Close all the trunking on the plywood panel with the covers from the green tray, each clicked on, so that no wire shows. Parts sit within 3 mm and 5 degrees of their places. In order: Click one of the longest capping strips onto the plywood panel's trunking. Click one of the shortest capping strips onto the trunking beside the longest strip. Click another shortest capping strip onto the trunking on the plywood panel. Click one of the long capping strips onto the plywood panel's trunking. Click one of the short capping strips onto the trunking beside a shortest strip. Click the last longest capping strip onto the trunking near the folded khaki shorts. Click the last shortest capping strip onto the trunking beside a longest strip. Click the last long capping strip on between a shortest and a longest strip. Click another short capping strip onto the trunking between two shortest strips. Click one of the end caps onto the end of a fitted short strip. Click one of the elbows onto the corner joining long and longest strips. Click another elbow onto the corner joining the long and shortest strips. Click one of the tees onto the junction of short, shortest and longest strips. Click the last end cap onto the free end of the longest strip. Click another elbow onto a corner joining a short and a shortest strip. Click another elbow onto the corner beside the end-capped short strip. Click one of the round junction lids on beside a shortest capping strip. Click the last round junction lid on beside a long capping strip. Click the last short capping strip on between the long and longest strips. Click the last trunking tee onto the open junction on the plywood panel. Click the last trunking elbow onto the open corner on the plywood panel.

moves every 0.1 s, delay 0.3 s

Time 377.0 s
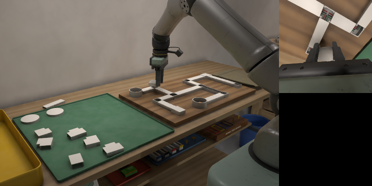C521 R525600537500600500461500408034e542507455

R542500533501514500500
R541501533500515500500
R541502533500515500500
R540503532500514500500
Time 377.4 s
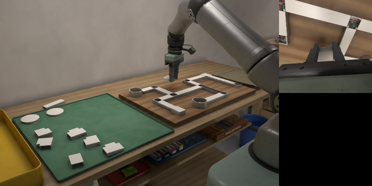C521 R544600551500600500441500419034e550514465

R536504529501512500500
R526507521501509500500
R516509513500506500500
R507506506
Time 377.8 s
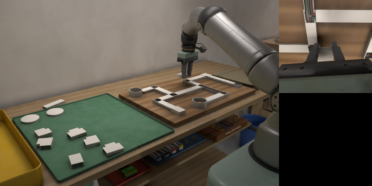C521 R561601565500600500425500433034e562526477

hold
R499499500
hold
R500501500
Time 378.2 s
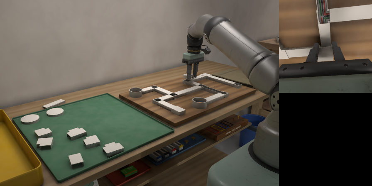C521 R565604569500600500422500438034e566532480

R499505501
R498509502501501500500
R499511501
R499510500
R500511500
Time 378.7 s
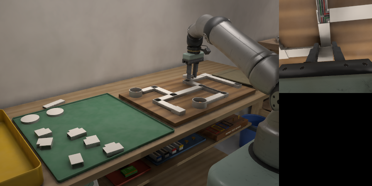C521 R565605569500600500422500438034e566533480

R500510500
R500506500
hold
hold
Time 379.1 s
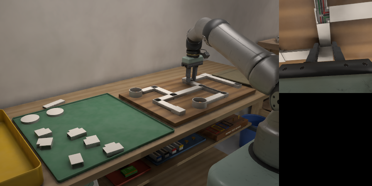C521 R565610569500600500421500438034e565535480

R500501500500500500510
R500499500500500500508
R500492500
R498485503
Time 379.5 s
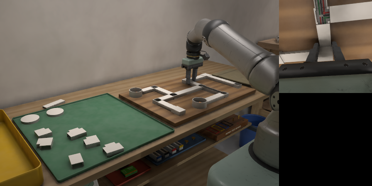C521 R565611569500600501421500438040e565534480

R488487515506500504500
R480495526511500508472
R485503520508500507500
R494511508
